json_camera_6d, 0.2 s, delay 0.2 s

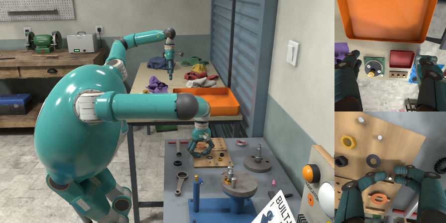R 154 203 1360, 2 92 39, -94 15 -31, 13, tips 0 -16 130, 12 15 130, -12 15 130. L 20 -222 1769, 3 92 38, 1 38 -93, 126, tips 0 75 145, 12 -74 147, -12 -74 147. Base. Camera 726, -2 -92 -38
{"right": {"position": [0.154, 0.203, 1.360], "rotation": [0.341, 0.355, -0.870, -0.940, 0.152, -0.306], "gripper": 0.013, "thumb": [0.000, -0.016, 0.130], "index": [0.012, 0.015, 0.130], "middle": [-0.012, 0.015, 0.130]}, "left": {"position": [0.020, -0.222, 1.769], "rotation": [0.999, -0.034, -0.005, 0.008, 0.379, -0.925], "gripper": 0.126, "thumb": [0.000, 0.075, 0.145], "index": [0.012, -0.074, 0.147], "middle": [-0.012, -0.074, 0.147]}, "base": [0.000, 0.000, 0.000]}

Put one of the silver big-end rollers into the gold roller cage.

{"right": {"position": [0.154, 0.202, 1.361], "rotation": [0.341, 0.355, -0.870, -0.940, 0.152, -0.306], "gripper": 0.004, "thumb": [0.000, -0.011, 0.130], "index": [0.012, 0.010, 0.130], "middle": [-0.012, 0.010, 0.130]}, "left": {"position": [0.020, -0.222, 1.769], "rotation": [0.999, -0.034, -0.005, 0.008, 0.379, -0.925], "gripper": 0.126, "thumb": [0.000, 0.075, 0.145], "index": [0.012, -0.074, 0.147], "middle": [-0.012, -0.074, 0.147]}, "base": [0.000, 0.000, 0.000]}
